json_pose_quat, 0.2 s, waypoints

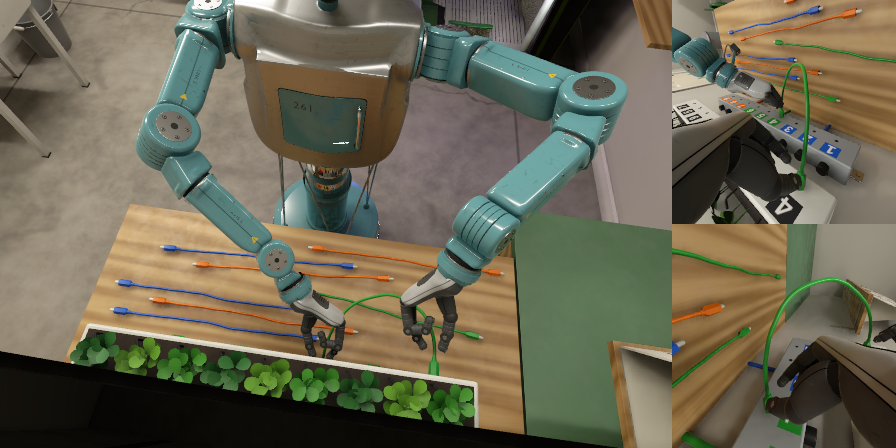R 647 79 145, 76 2 -65, -3 100 0, 9, tips 15 30 124, 15 64 125, 6 44 74. L 628 260 307, 76 30 -58, 4 86 50, 8, tips 15 -30 124, 15 -63 125, 6 -43 74. Base. Camera 763 96 975, -44 -3 -90, -14 99 3
{"right": {"position": [0.647, 0.079, 0.145], "rotation": [0.420, -0.013, 0.907, 0.008], "gripper": 0.009, "thumb": [0.015, 0.030, 0.124], "index": [0.015, 0.064, 0.125], "middle": [0.006, 0.044, 0.074]}, "left": {"position": [0.628, 0.260, 0.307], "rotation": [0.401, 0.127, 0.878, 0.227], "gripper": 0.008, "thumb": [0.015, -0.030, 0.124], "index": [0.015, -0.063, 0.125], "middle": [0.006, -0.043, 0.074]}, "base": [0.000, 0.000, 0.000]}

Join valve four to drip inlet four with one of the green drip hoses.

{"right": {"position": [0.604, 0.071, 0.149], "rotation": [0.420, -0.003, 0.907, 0.003], "gripper": 0.008, "index": [0.015, 0.063, 0.125]}, "left": {"position": [0.586, 0.260, 0.310], "rotation": [0.407, 0.113, 0.876, 0.234], "gripper": 0.007}}
